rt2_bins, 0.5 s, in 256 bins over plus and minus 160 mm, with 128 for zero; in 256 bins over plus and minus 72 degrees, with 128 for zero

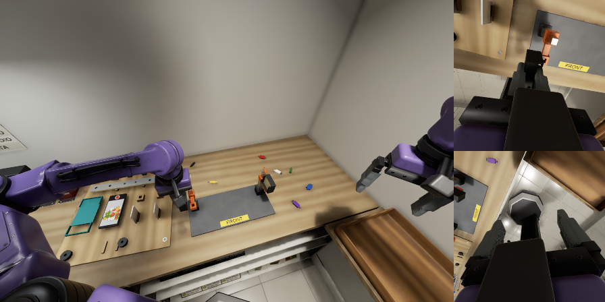R 406 -288 357, 0 0 -100, -34 -94 0, 94. L 376 239 190, 4 2 -100, 49 -87 0, 18. Base. Camera 130 20 684, 71 17 -69, 23 -97 0

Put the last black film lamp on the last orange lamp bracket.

0 128 128 128 128 128 128 0 139 107 121 128 128 127 255 128 128 128
